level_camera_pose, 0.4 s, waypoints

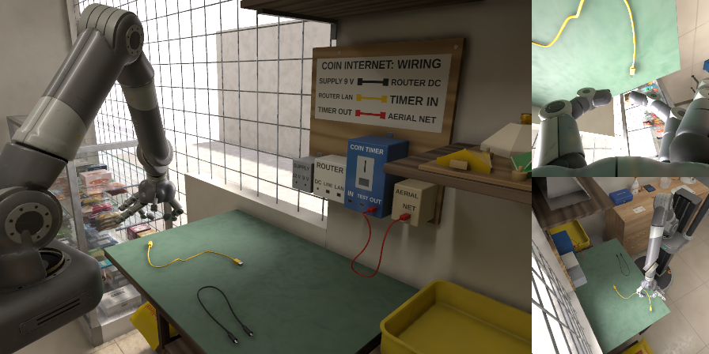R -362 474 1153, -14 91 39, -99 -10 -12, 26, tips 0 -26 158, 30 125 157, 0 24 160, -30 125 156. Camera 1384, 0 27 96, 100 0 0
R410619538486591539401490488026t500500500i500500500m500500500r500500500

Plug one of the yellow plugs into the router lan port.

R394634547478586547403484484027t500500501i500501500r500501500
